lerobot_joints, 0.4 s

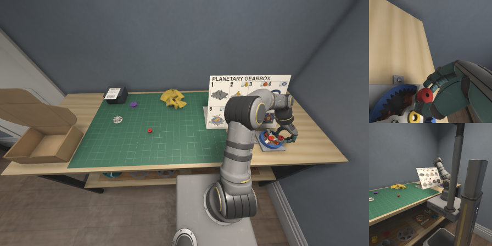R joints -2 40 -56 95 -6 59 91, 325 -359 66, 0 0 -100, -70 -72 0, 28, tips 13 18 105, 20 59 105, 5 60 105. Torso joints 452. Base. Camera 15 156 616, 61 -2 -79, -4 -100 0
{"j1.pos": -2.4, "j2.pos": 39.8, "j3.pos": -56.3, "j4.pos": 95.4, "j5.pos": -5.5, "j6.pos": 58.5, "j7.pos": 90.6, "grip.pos": 35, "thumb_x.pos": 13.0, "thumb_y.pos": 18.5, "thumb_z.pos": 104.8, "index_x.pos": 20.4, "index_y.pos": 59.3, "index_z.pos": 104.9, "middle_x.pos": 5.1, "middle_y.pos": 59.5, "middle_z.pos": 104.9, "t1.pos": 451.6, "forward.pos": 0.0, "left.pos": 0.0, "turn_left.pos": 0.0}

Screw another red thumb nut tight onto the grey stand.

{"j1.pos": 2.9, "j2.pos": 16.2, "j3.pos": -48.7, "j4.pos": 117.9, "j5.pos": -19.2, "j6.pos": 20.3, "j7.pos": 47.7, "grip.pos": 36, "thumb_x.pos": 13.1, "thumb_y.pos": 18.2, "thumb_z.pos": 104.8, "index_x.pos": 20.4, "index_y.pos": 60.3, "index_z.pos": 104.9, "middle_x.pos": 5.1, "middle_y.pos": 59.9, "middle_z.pos": 104.9, "t1.pos": 451.5, "forward.pos": 0.0, "left.pos": 0.0, "turn_left.pos": 0.0}
